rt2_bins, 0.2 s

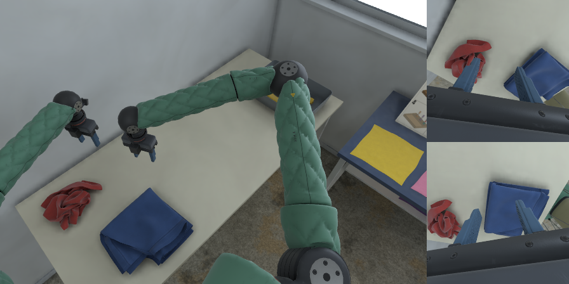R 736 -108 310, 0 0 -100, -80 -60 0, 58. L 924 37 311, 0 1 -100, -79 -61 0, 58. Base. Camera 95 21 1219, 48 -34 -81, -58 -82 -1

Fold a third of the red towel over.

0 140 145 118 128 128 133 127 131 150 120 128 128 139 127 128 128 128
